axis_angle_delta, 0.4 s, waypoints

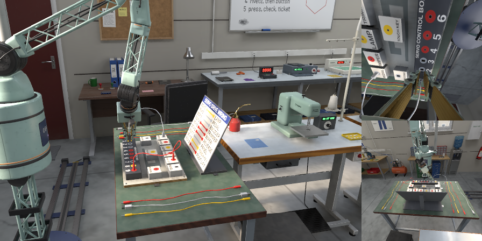R 543 133 908, 0 50 -87, -100 0 1, 14. Base. Camera 489 -1459 1556, 20 92 -34, 98 -21 0

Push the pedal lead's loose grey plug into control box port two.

position: 0.0 0.0 -0.4; rotation: -0.87 -0.48 0.06 0.5; gripper: 0.0
base: 0.0 0.0 0.0
